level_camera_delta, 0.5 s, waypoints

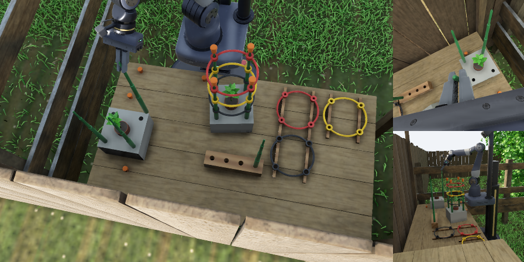R -311 932 549, -22 80 -56, -93 0 38, 6. Base. Camera 2087, -8 94 33, 100 8 0

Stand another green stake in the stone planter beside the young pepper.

R384507531501528501494 B500500500
